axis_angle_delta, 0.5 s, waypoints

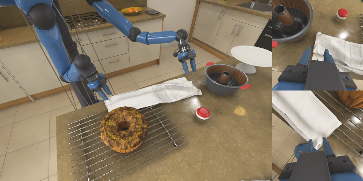R 379 -274 65, 39 2 -92, 6 -100 0, 34. L 794 56 99, 46 -47 -76, -72 -69 -1, 46. Camera 745 -711 614, -28 67 -69, 93 35 -4

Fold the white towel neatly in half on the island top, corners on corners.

right position: 4.0 -1.9 2.6; rotation: 0.01 -0.45 -0.89 11.0
left position: -2.0 2.1 2.4; rotation: 0.70 0.72 0.01 8.5
